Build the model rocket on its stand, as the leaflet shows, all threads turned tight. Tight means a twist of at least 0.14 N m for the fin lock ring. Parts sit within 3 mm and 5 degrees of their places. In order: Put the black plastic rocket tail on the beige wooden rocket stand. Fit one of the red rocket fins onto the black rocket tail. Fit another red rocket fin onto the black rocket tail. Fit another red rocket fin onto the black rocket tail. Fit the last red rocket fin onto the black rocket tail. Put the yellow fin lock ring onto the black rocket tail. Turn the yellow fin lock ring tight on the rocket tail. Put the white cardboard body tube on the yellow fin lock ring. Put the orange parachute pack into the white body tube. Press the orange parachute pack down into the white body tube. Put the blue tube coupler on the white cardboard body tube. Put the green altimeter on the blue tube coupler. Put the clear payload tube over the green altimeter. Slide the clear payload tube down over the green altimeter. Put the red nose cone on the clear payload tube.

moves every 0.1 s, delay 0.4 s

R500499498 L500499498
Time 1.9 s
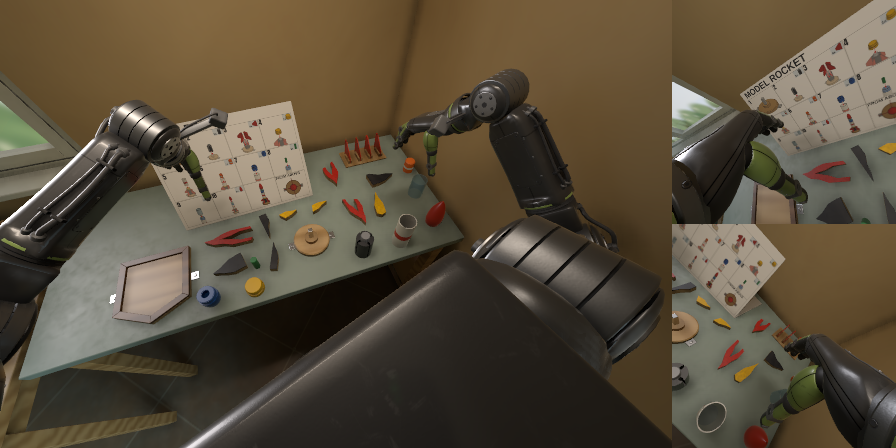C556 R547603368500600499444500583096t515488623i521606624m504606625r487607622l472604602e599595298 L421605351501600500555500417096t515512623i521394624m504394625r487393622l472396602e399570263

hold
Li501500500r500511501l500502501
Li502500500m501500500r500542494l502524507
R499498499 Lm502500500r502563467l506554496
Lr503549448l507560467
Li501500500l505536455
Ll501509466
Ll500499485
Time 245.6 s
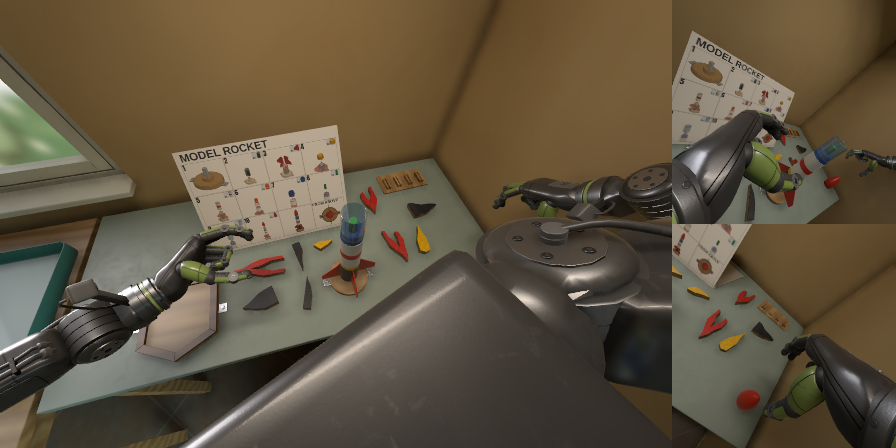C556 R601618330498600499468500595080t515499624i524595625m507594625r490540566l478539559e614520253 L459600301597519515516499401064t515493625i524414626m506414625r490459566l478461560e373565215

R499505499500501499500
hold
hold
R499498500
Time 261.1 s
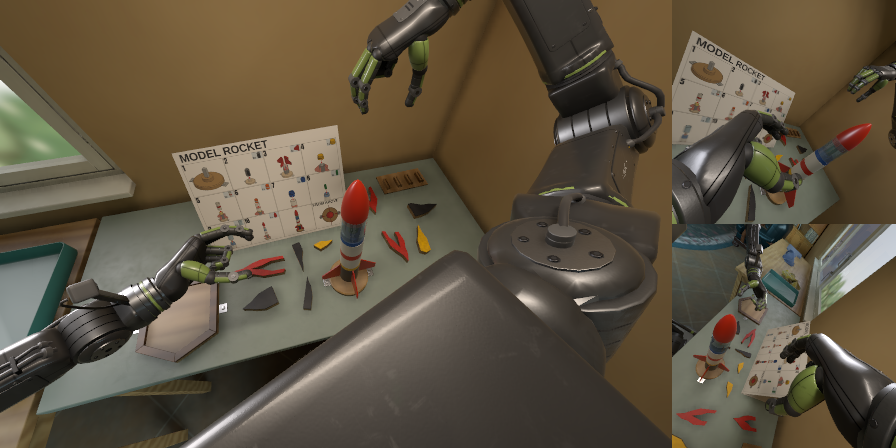C556 R521559353500600499401500484067t515506625i523587626m507588626r490540566l479539560e594554327 L459600301597519515516499401064t515493625i524414626m506414625r490459566l478461560e373565215

hold
hold
hold
hold
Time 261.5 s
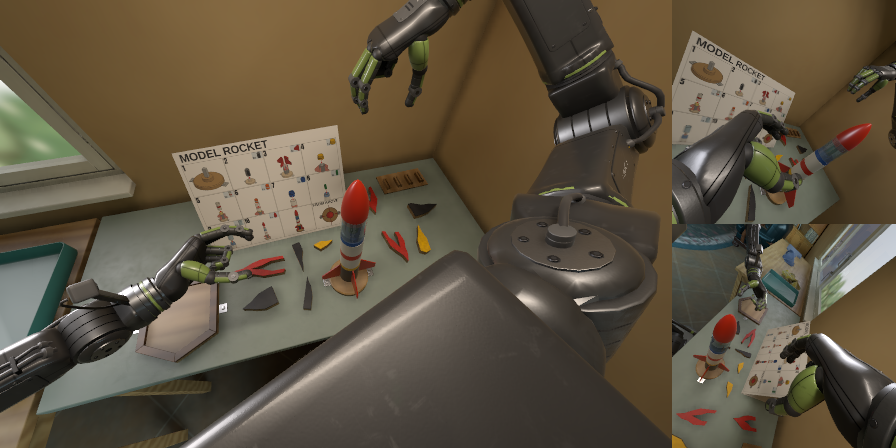C556 R521559353500600499401500484067t515506625i523587626m507588626r490540566l479539560e594554327 L459600301597519515516499401064t515493625i524414626m506414625r490459566l478461560e373565215

done
